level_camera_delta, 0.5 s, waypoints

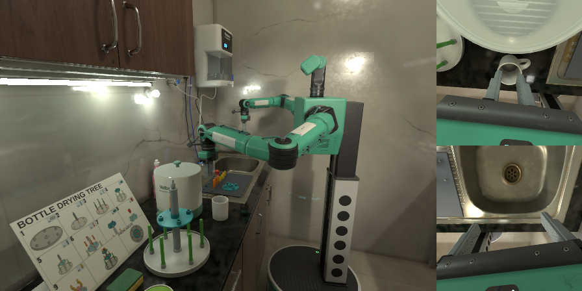R 203 320 1844, 0 100 0, 17 0 99, 110. L -51 391 1045, -1 100 0, 42 1 91, 27. Base. Camera 609, 0 23 97, 100 2 0

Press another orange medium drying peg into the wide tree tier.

R500500501500500500500 L526535695500495499500 B500500500
